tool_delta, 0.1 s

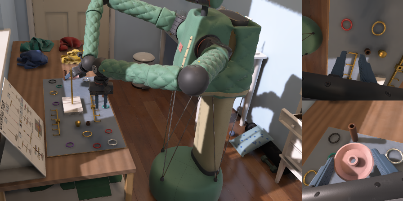R -406 892 1853, -57 64 51, 66 0 75, 81. L -179 841 1427, 0 100 1, -97 0 -24, 28. Base. Camera 973, 4 49 87, 100 -8 0

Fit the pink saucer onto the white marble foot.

R510487462514500488490 L501500500500500500500 B500500500
